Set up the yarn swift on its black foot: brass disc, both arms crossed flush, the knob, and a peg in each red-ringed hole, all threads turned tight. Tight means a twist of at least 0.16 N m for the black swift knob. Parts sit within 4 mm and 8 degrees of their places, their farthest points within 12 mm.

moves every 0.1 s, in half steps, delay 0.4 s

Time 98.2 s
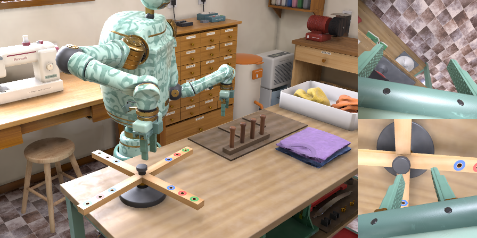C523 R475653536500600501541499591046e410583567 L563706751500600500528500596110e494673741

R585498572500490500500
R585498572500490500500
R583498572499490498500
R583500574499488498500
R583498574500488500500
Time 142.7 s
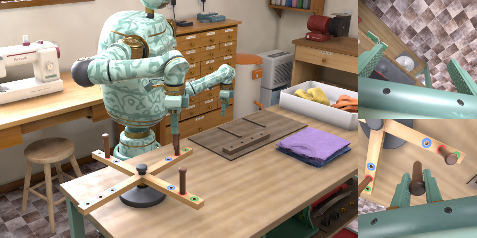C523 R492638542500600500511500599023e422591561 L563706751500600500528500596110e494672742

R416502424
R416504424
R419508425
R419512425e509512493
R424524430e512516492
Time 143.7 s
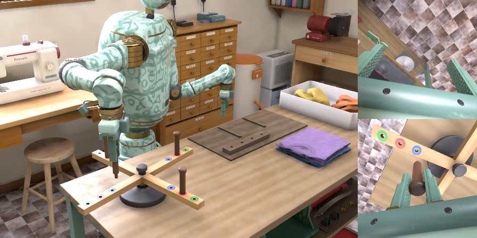C523 R449641503500600501511499599023e412594565 L563706751500600500528500596110e494673742

hold
hold
hold
hold
R501498502
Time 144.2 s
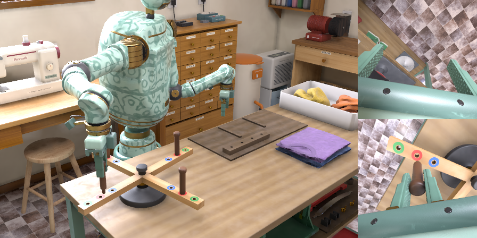C523 R442648497500600500511500599023e415595564 L563706751500600500528500596110e494673741

R502498501
hold
R501500502
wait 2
R498500501
R494500502
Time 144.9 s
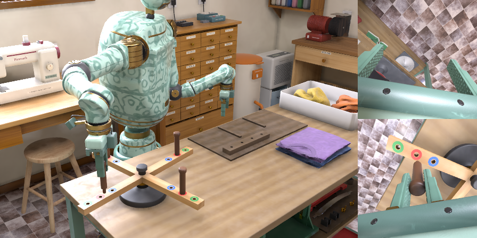C523 R443648497500600500511500599023e415595564 L563706751500600500528500596110e494673741

R492502502499500498500
R490502503
R490502501
R492504500
R494506502499500498500
R494506502
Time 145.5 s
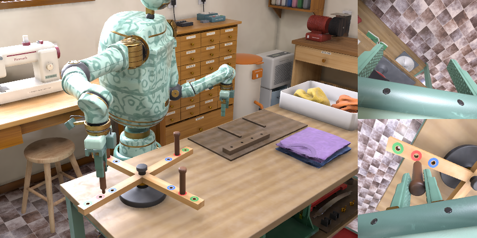C523 R442648497500600500511500599023e414595564 L563706751500600500528500596110e494673741

R492504502
R494506502
R496508501
R498510501
R498510499501500498500
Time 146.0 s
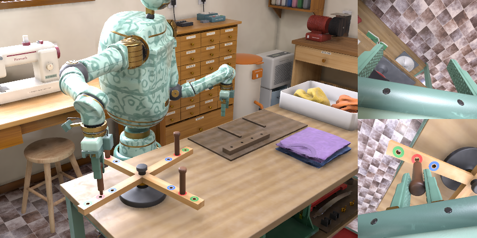C523 R440649497502600500511500599023e412596565 L563706751500600500528500596110e494673741

R498510499
R499510498501500498500
R498510499501500498500
R498510499503500497500
R500512500
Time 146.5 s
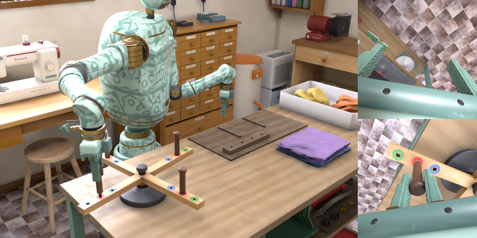C523 R439652497502600500511500599023e412596565 L563706751500600500528500596110e494673741

R500512500
R500512500
R500514500
R500514500
R501514502
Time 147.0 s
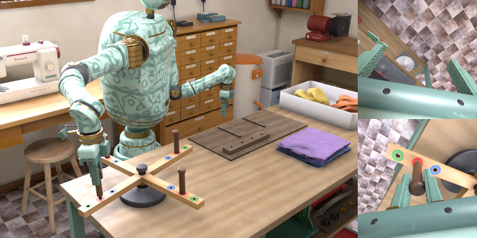C523 R439654497504600502511498599023e413597565 L563706751500600500528500596110e494673741

R501512502
R500508500
R500508500
hold
hold
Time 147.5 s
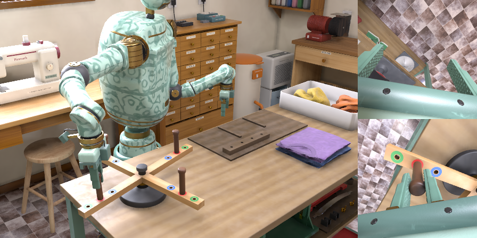C523 R439657497504600502511498599023e413597565 L563706751500600500528500596110e494673741

R499500498
hold
hold
hold
R500500500
hold
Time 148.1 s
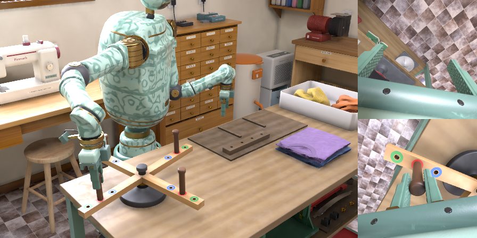C523 R439657497504600502511498599023e414597565 L563707752500600500528500596110e494673741

hold
hold
hold
R500500500
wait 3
R500502500500500500540
R498506501500500500540
R499508502500500500533
hold
hold
R498498501
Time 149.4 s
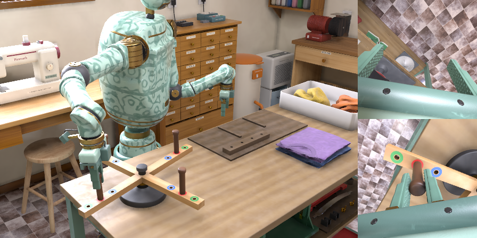C523 R439657497504600502511498599037e414597564 L563706751500600500528500596110e494673741

R498496501
R498484501
R500468500
R500448500
R501432502
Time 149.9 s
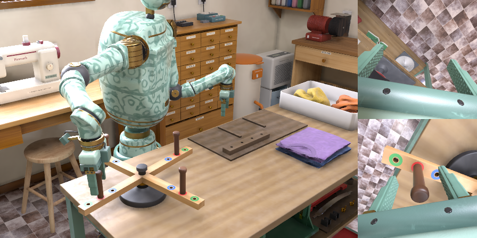C523 R439658497504600502511498599070e413597565 L563706751500600500528500596110e494673741

R501416510499500502500
R500410521499500504500
R500418537499500504500e475484515
R503436553499500502500e460486526
R504460567499500502500e450486535
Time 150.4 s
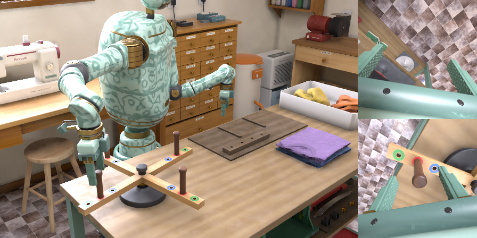C523 R439648497504600502511498599070e413595565 L563706751500600500528500596110e494673741

R504480574e450486537
R505494561501500502500
R505500540
R502502520
R500500508
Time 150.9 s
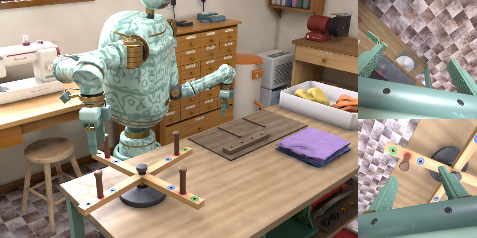C523 R439630507501600500511500599070e405591570 L563706751500600500528500596110e494673742

hold
hold
hold
hold
hold
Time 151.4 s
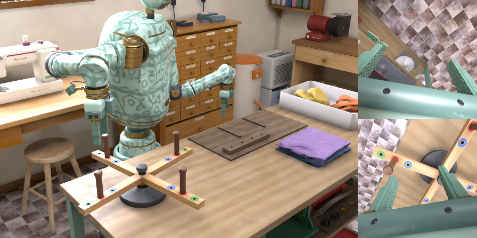C523 R440630517500600500511500599070e399589575 L563706751500600500528500596110e494673741

hold
hold
hold
hold
hold
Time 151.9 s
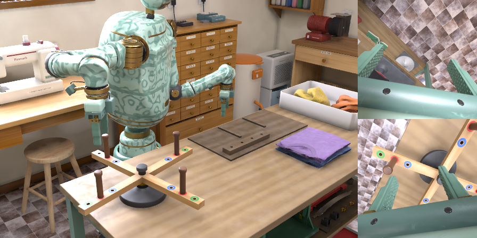C523 R440630517500600500511500599070e399589575 L563706751500600500528500596110e494673741

hold
hold
hold
hold
hold
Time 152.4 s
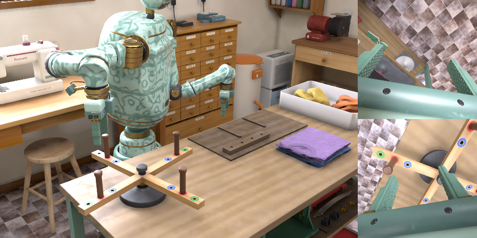C523 R440630517500600500511500599070e399589575 L563706751500600500528500596110e494673741

done
